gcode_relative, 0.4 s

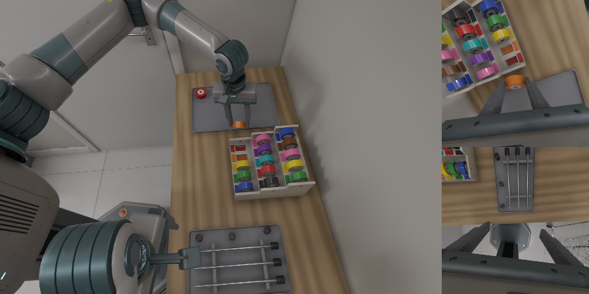R 442 -5 1061, 0 0 -100, 0 -100 0, 128. L 568 449 927, 13 -7 -99, -99 7 -13, 49. Base. Camera 575 7 1556, -8 47 -88, 99 11 -3

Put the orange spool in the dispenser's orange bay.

T2 G91 G1 X9.0 Y-45.5 Z-8.6 A-14.8 B3.0 C4.5 S44.6
